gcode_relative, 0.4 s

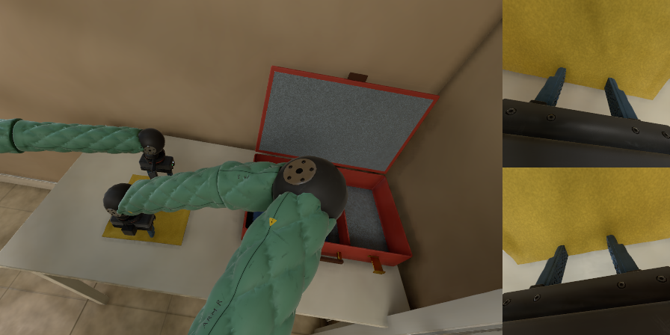R 584 58 31, 0 0 -100, 25 -97 0, 60. L 804 113 30, 1 0 -100, -25 97 0, 60. Base. Camera 357 -304 799, 64 10 -76, 30 -95 12

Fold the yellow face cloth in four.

T1 G91 G1 X-1.3 Y1.2 Z-11.3 A0.0 B-0.4 C0.0 S59.5
T2 G91 G1 X-0.1 Y1.5 Z-11.0
